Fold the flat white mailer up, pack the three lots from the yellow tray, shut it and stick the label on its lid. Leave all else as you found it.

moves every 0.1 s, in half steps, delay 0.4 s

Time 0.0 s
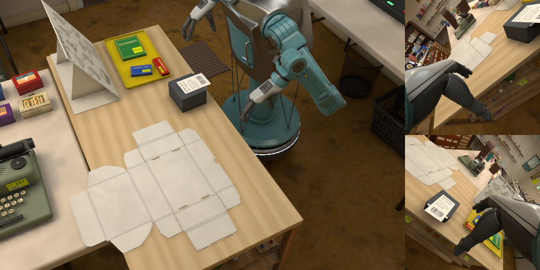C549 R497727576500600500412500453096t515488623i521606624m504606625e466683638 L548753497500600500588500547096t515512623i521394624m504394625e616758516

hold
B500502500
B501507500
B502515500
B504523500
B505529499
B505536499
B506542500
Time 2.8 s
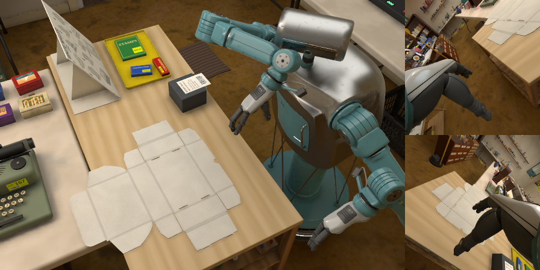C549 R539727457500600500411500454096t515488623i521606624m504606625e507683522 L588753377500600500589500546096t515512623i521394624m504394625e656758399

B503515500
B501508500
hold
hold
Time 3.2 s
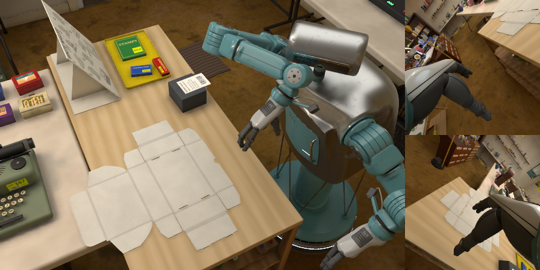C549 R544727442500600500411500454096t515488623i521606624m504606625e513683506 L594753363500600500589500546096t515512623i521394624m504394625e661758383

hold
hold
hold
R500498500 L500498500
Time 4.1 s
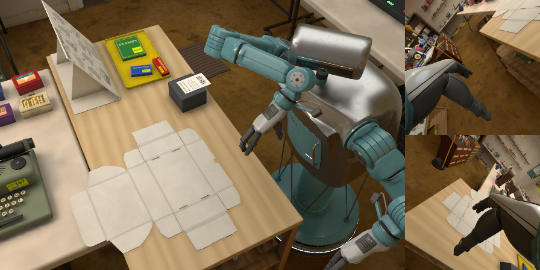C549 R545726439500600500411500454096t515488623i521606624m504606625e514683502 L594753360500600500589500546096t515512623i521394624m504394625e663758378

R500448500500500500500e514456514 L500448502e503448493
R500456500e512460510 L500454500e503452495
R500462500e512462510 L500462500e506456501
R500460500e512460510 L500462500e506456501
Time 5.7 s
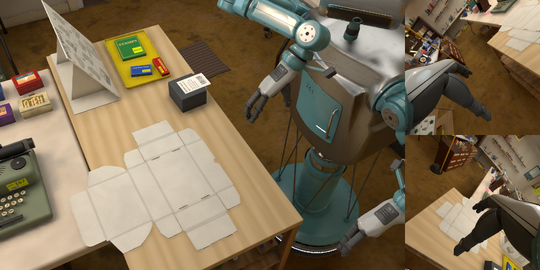C549 R545691440499600500411499454096t515488623i521606624m504606625e524650510 L595717360499600500589501546096t515512623i521394624m504394625e667721377

hold
L500500500500500500500
hold
L500498500
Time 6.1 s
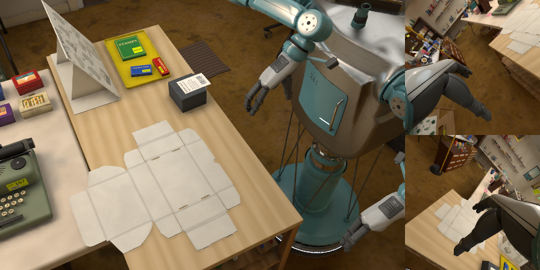C549 R545684440499600500411499454096t515488623i521606624m504606625e526642512 L594711360499600500589501546096t515512623i521394624m504394625e668712378

Lm500501500
R500506500498502484500t500505501i500495501m500495500e492500513 L490504501t500496501i500505501m500505500
R498516498490504461500e472514532 L479514507
R496520499486506443500t500504501i500495501m500495500 L469520511t500496501i500505501m500505500
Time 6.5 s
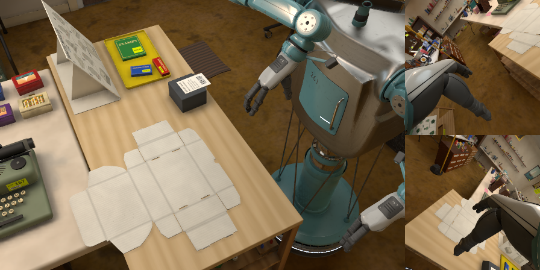C549 R545685439500600500411500454096t515488623i521606624m504606625e526642512 L594711360500600500589500546096t515512623i521394624m504394625e668712378

R494522501483508440500t500505501i500497501m500499500 L465520511t500495501m500501500
R496518499485510440500t500511502i500494501m500498500 L465520511t500488502i500507501m500503500
R496514499485512440500t500503501i500499500m500499500e459578534 L467520511500502498500t500496501i500502500m500501500
R494510499485514440500t500506501i500497500m500497500e463582536 L467520511t500492501i500505501m500504500
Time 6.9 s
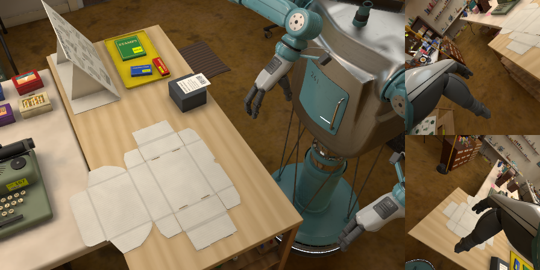C549 R545687439518598495412514455094t515493624i521601625m504602625e523643515 L592713361500600500589500546095t515508624i521399625m504398625e667711378

R490508499487514439500t500495499i500503499m500499500 L467520511502500500500t500505499i500496499m499500500
R490504499487514441500 L467520511m500499500
R488502500487516441500 L467520511i500496499
R486500500489518441500 L467520511t500503499
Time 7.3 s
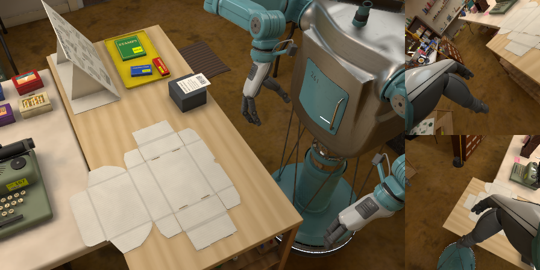C549 R546689438558579481422547458084t515499626i521597626m504600625e513658523 L584717363501600500589499545083t515501626i521404626m504401625e666708376

R482500499491518441500 L467520511500502500500
R478498499491518441500 L467520511
R476496500491518441500 L467520511500500500500
R472496500491520441500 L467520511
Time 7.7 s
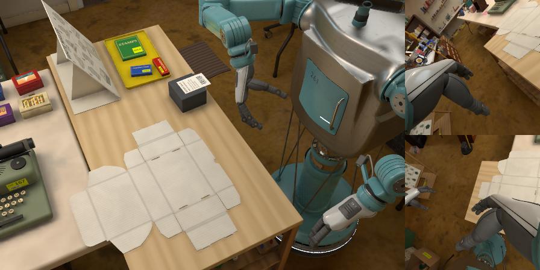C549 R544689437583544466445573460089t515495625i521599625m504599625e508674531 L577722366502600501589498546089t515505625i521401625m504401625e664704373

R470496500493520440500 L465522509
R466496501495520440500 L465522511502500500500
R464496501495520440500 L467520511
R458496502496520442500 L467520511500502500500
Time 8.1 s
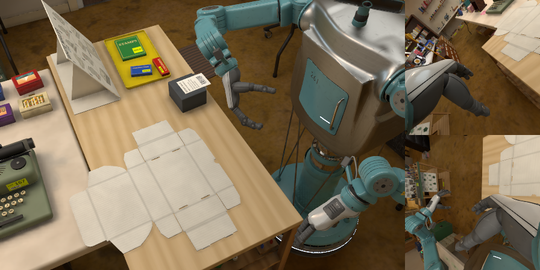C549 R540687437588503453476588460089t515495625i521599625m504599625e507688538 L570726368502600501589497545090t515506624i521401625m504400625e660702371

R454498503496520442500 L467520511
R452500503495520440500 L467520511
R450502505495520440500 L467522511500500498500
R449504508496520442500 L467522511
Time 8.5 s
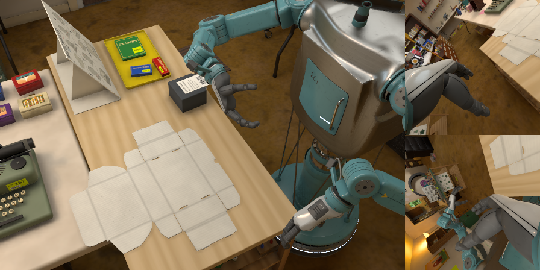C549 R532684437572464441510590457089t515495625i521599625m504599625e509701543 L563731370503600502589497545090t515506624i521401625m504400625e652707371

R445508508498522442500 L467520511
R443510508497522440500 L467520511
R441512509497520440500 L467522511502500500500
R439516511497520440500 L467522511
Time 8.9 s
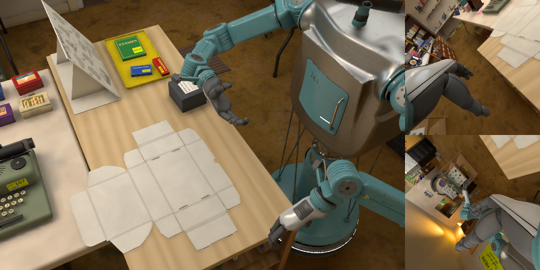C549 R520683437540436434540577450089t515495625i521599625m504599625e514712547 L556736373504600502590496544090t515506624i521401625m504400625e644713372

R437520513498520442500 L467520511500502500500
R438522515496520442500 L467520511
R436524515495520440500 L467522511
R436530515497520440500 L467522511500500498500
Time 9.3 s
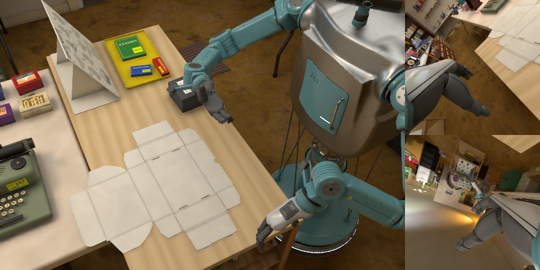C549 R505685439498426432561553441089t515495625i521599625m504599625e519722551 L549740375505600503589495544090t515506624i521401625m504400625e636717374

R438534517498522442500 L467520511
R438536521496522442500 L467520511
R436540521496522442500 L467520511500500500500
R439544523495522440500 L467522511
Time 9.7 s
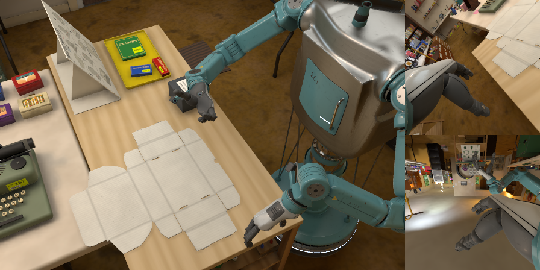C549 R490690443457435438568521430089t515495625i521599625m504599625e525729553 L542745378505600503590495543090t515506624i521401625m504400625e630720376

R441546525495522440500 L465520511
R445550526496522442500 L467520511
R446554528496522442500 L467520511502502500500
R448556530496522442500 L467522511
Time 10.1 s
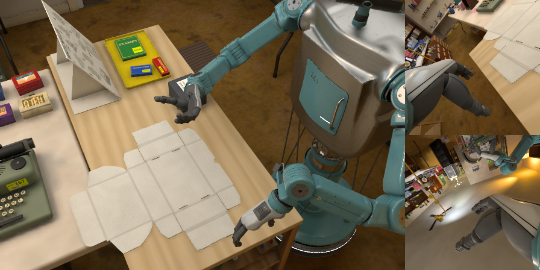C549 R475699448424459449559491419089t515495625i521599625m504599625e530734554 L535749380506600503590493543090t515506624i521401625m504400625e623723379

R450558532496524442500 L467520511500500500500
R454560533496524442500e512510484 L467522511
R458562532496524442500e507508481 L467522511500500500500
R461564534496526444500 L467520511
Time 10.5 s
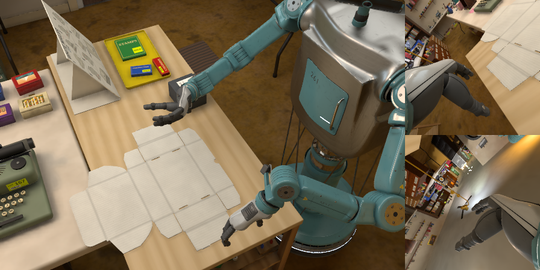C549 R462712455407496464535466413089t515495625i521599625m504599625e533737554 L527754383507600504590493543090t515506624i521401625m504400625e616725383

R465564535496526444500 L467520511500502498500
R469564537496526442500 L465520511
R471564539496528442500 L465520511500500500500
R475566538496528444500 L467522511
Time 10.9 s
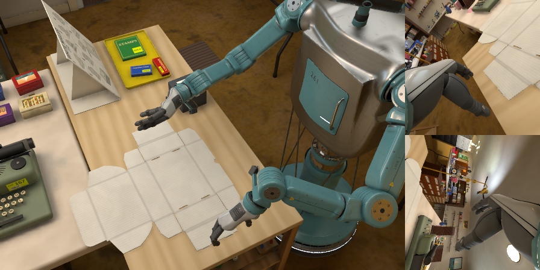C549 R452727462409535480501454411089t515495625i521599625m504599625e535738551 L520758385507600504590492543090t515506624i521401625m504400625e610726386

R481564537496528444500 L469522511500500500500
R483564539498528444500 L467520511
R485564539498528446500 L467520511
R490564540498528446500 L467522511500500500500
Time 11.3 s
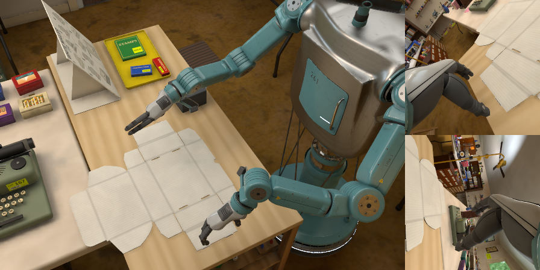C549 R446743471429570495464458416089t515495625i521599625m504599625e534738547 L513763388508600504590491542090t515506624i521401625m504400625e603726390

R496560539498530446500 L467520511
R500558538498530446500 L467520511500502500500
R500560538500530445500 L467522511
R500544528500522460500 L475516508500500500500
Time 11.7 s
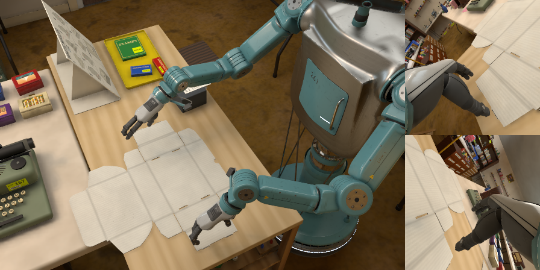C549 R445756479459591503438474426089t515495625i521599625m504599625e531735542 L507767390508600504590491542090t515506624i521401625m504400625e597725395

R500518512499510482500
L498500500500500500500
hold
hold
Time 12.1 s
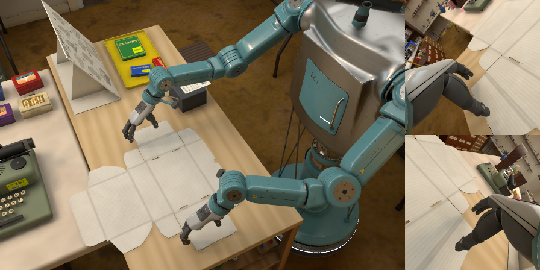C549 R446771488504600506417507445089t515495625i521599625m504599625e526729536 L499772392509599504590490541090t515506624i521401625m504400625e590723400

hold
R502518502 L502516502
R505534503 L504534501
R504534501 L504534501
R502524502 L502524502
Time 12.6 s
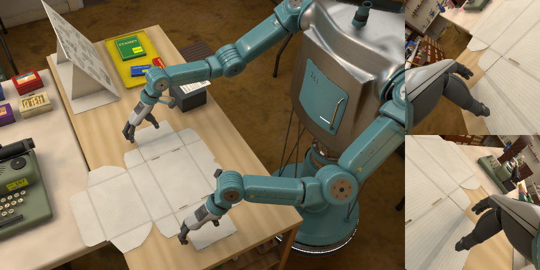C549 R446772489508599506416510446089t515495625i521599625m504599625e524727535 L498772393509599504590490542090t515506624i521401625m504400625e589723401

R502512500
L502508500
R500504500
hold
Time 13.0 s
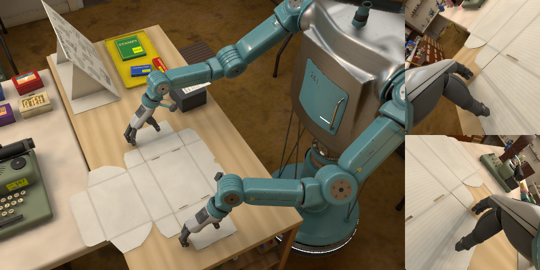C549 R447777489508599506416510446089t515495625i521599625m504599625e525728535 L499777393509599504590490542090t515506624i521401625m504400625e589724402

R502504500 L504506501
R512502498502500498500 L511504506
R526500496 L524502511
R546500495 L546502509m501502501
R563500499 L567502502
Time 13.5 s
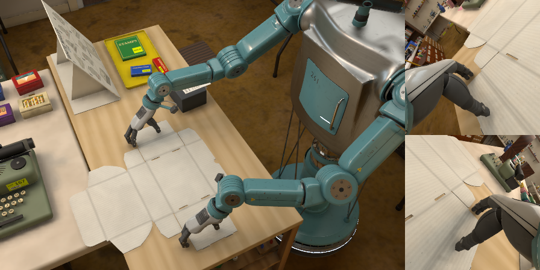C549 R447778489508600506416509446089t515495625i521599625m504599625e526729535 L499778393508600504590491542090t515506624i521401625m504401625e590725402

R575500501 L577502499502502498500m500502501e571522463
R579500503500502498500 L579502499
R581500502 L579504501m499502500
R583502502 L579504501
